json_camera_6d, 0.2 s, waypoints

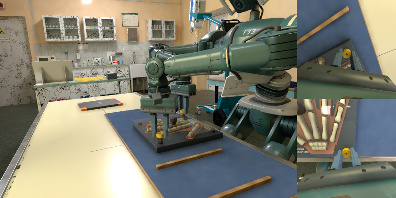R 157 51 887, 5 98 21, -57 -15 81, 25. L 38 110 630, 4 98 21, -94 -3 33, 25. Base. Camera 1034, -4 -98 -21
{"right": {"position": [0.157, 0.051, 0.887], "rotation": [-0.818, 0.157, -0.553, -0.573, -0.146, 0.806], "gripper": 0.025}, "left": {"position": [0.038, 0.110, 0.630], "rotation": [-0.332, 0.212, -0.919, -0.942, -0.031, 0.333], "gripper": 0.025}, "base": [0.000, 0.000, 0.000]}

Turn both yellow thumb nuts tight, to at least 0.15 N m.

{"right": {"position": [0.157, 0.051, 0.887], "rotation": [-0.991, 0.072, -0.109, -0.122, -0.201, 0.972], "gripper": 0.021}, "left": {"position": [0.038, 0.110, 0.630], "rotation": [-0.735, 0.175, -0.655, -0.676, -0.126, 0.726], "gripper": 0.020}, "base": [0.000, 0.000, 0.000]}
